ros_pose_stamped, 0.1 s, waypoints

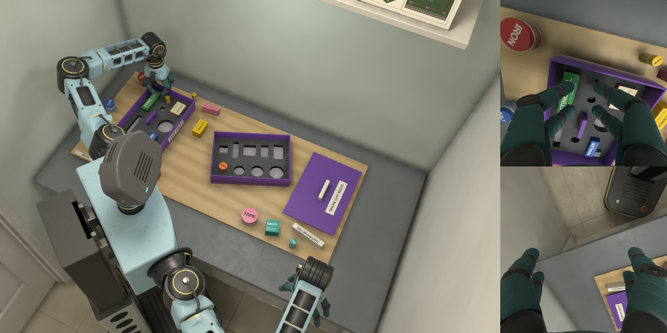R 352 -369 219, 0 0 -100, -25 97 0, 112, tips 19 -66 131, 19 66 131, -19 66 131, -19 -66 131. L 349 587 101, -2 -1 -100, 72 -69 -1, 24, tips 18 20 131, 19 -20 131, -19 -20 131, -19 20 131. Base. Camera -3 -600 1555, 28 43 -86, 87 -50 3
right_pose: {position: {x: 0.3519, y: -0.3694, z: 0.2188}, orientation: {x: 0.124, y: -0.992, z: 0.000, w: 0.001}}
right_gripper: {position: 0.1117}
right_thumb: {thumb_x: 0.0186, thumb_y: -0.0658, thumb_z: 0.1312}
right_index: {index_x: 0.0186, index_y: 0.0657, index_z: 0.1312}
right_middle: {middle_x: -0.0186, middle_y: 0.0657, middle_z: 0.1312}
right_ring: {ring_x: -0.0186, ring_y: -0.0657, ring_z: 0.1312}
left_pose: {position: {x: 0.3491, y: 0.5875, z: 0.1005}, orientation: {x: -0.920, y: -0.392, z: 0.012, w: 0.000}}
left_gripper: {position: 0.0236}
left_thumb: {thumb_x: 0.0184, thumb_y: 0.0199, thumb_z: 0.1310}
left_index: {index_x: 0.0186, index_y: -0.0199, index_z: 0.1310}
left_middle: {middle_x: -0.0186, middle_y: -0.0196, middle_z: 0.1309}
left_ring: {ring_x: -0.0186, ring_y: 0.0197, ring_z: 0.1306}
base: {forward: 0.0000, left: 0.0000, turn_left: 0.000}

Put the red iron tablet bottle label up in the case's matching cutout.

right_pose: {position: {x: 0.3520, y: -0.3695, z: 0.2187}, orientation: {x: 0.121, y: -0.993, z: 0.001, w: 0.001}}
left_pose: {position: {x: 0.3336, y: 0.7004, z: 0.0905}, orientation: {x: -0.918, y: -0.395, z: 0.016, w: 0.002}}
left_gripper: {position: 0.0435}
left_thumb: {thumb_x: 0.0184, thumb_y: 0.0307, thumb_z: 0.1310}
left_index: {index_x: 0.0186, index_y: -0.0299, index_z: 0.1310}
left_middle: {middle_x: -0.0186, middle_y: -0.0303, middle_z: 0.1309}
left_ring: {ring_x: -0.0186, ring_y: 0.0305, ring_z: 0.1306}
base: {forward: -0.0001, left: 0.0001, turn_left: 0.000}
